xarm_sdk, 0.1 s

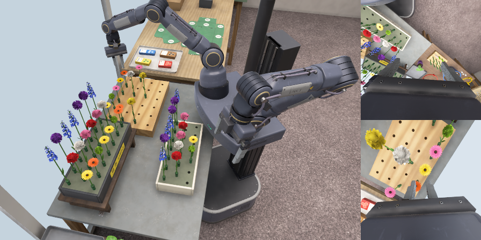R 480 -487 972, 0 27 -96, 100 3 1, 26. L 300 370 1235, 19 0 -98, 0 100 0, 110. Base. Camera 624 773 1914, -25 -61 -75, -93 37 1
right.set_servo_cartesian([479.9, -486.5, 972.1, 179.3, -15.8, 92.0])
right.set_gripper_position(202)
left.set_servo_cartesian([299.9, 369.7, 1234.6, -180.0, 10.8, -180.0])
left.set_gripper_position(850)
base.move(0.0, 0.0, 0.0)

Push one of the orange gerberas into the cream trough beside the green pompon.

right.set_servo_cartesian([463.5, -529.9, 946.9, 178.3, -22.4, 87.9])
base.move(-0.1, 0.0, 0.0)
